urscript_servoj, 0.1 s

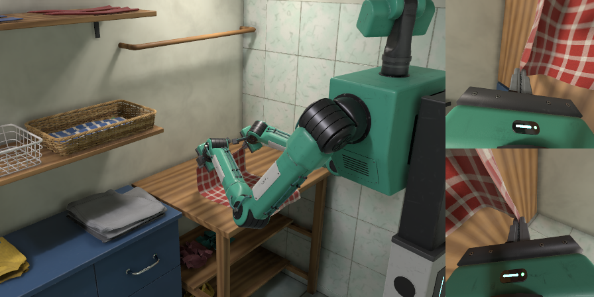R joints 37 -8 -15 63 -32 -61 -64, 830 -142 140, 73 -30 -62, 67 10 74, 2. L joints 31 9 -23 80 10 -57 -65, 786 145 138, 74 -15 -66, -68 -10 -73, 2. Torso joints 750. Base. Camera -572 1099 894, 73 -57 -38, -62 -78 0
servoj([0.6427, -0.1432, -0.2563, 1.0963, -0.5632, -1.0599, -1.1250]) # right
rq_move(251) # right
servoj([0.5391, 0.1508, -0.4015, 1.3916, 0.1829, -0.9955, -1.1344]) # left
rq_move(250) # left
set_torso([0.750])
set_base([0.000, 0.000, 0.0000])

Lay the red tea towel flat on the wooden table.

servoj([0.5987, -0.1357, -0.2608, 1.1548, -0.5581, -1.0805, -1.1393]) # right
rq_move(255) # right
servoj([0.5037, 0.1559, -0.4064, 1.4343, 0.1716, -1.0109, -1.1195]) # left
rq_move(255) # left
set_base([0.000, 0.000, -0.0003])
